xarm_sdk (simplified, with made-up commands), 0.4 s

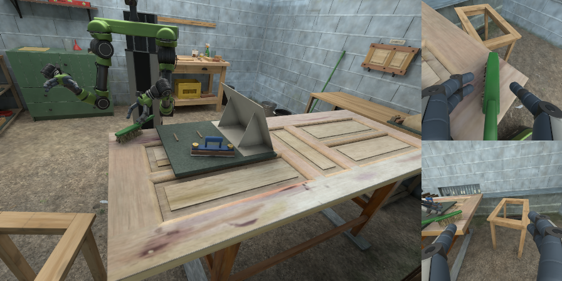R 473 -284 997, 88 45 -17, 46 -89 0, 124, tips 0 -71 146, 12 70 147, -12 70 146. L 586 141 904, 65 -35 -68, -47 -88 0, 62, tips 0 40 145, 12 -38 146, -12 -39 147. Base. Camera 1548 512 1373, -86 5 -51, 0 100 10
right.set_servo_cartesian([473.5, -284.2, 996.8, -179.9, -80.2, 27.1])
right.set_gripper_position(836)
right.move_thumb(0.0, -71.5, 145.7)
right.move_index(11.5, 69.8, 146.5)
right.move_middle(-11.5, 69.6, 146.4)
left.set_servo_cartesian([586.1, 141.0, 903.8, 179.6, -47.5, -27.6])
left.set_gripper_position(415)
left.move_thumb(0.0, 40.1, 145.4)
left.move_index(11.5, -38.4, 146.5)
left.move_middle(-11.5, -38.8, 146.7)
base.move(0.0, 0.0, 0.0)

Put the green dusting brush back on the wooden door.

right.set_servo_cartesian([473.6, -284.3, 996.7, -180.1, -80.1, 27.3])
right.set_gripper_position(837)
right.move_thumb(0.0, -71.4, 145.8)
right.move_index(11.5, 70.4, 146.4)
right.move_middle(-11.5, 70.0, 146.2)
left.set_servo_cartesian([583.9, 139.9, 890.6, 180.3, -47.3, -27.6])
left.set_gripper_position(419)
left.move_thumb(0.0, 40.4, 145.4)
left.move_index(11.5, -38.7, 146.5)
